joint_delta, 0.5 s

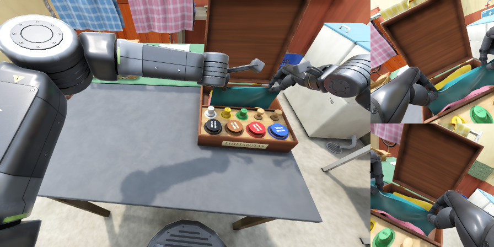R joints 90 64 -75 103 62 -49 52, 608 -271 959, 27 27 -92, 96 -1 28, 0, tips 16 42 124, 16 58 125, 7 45 62, -10 43 56, -22 42 51. L joints 116 8 -108 87 52 -56 102, 613 -99 959, 27 -27 -92, -96 2 -28, 0, tips 15 -38 125, 16 -52 126, 6 -45 63, -10 -43 56, -22 -42 51. Torso joints 205. Base. Head 5 42. Camera 142 5 1286, 64 7 -76, 9 -100 -1

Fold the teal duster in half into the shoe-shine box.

R469505496506465530520500t500508498i502491497m500500500r500500500l500500500 L476498492506461499524500t503475489i505525488m500500501r500500500l500500500 B500500500
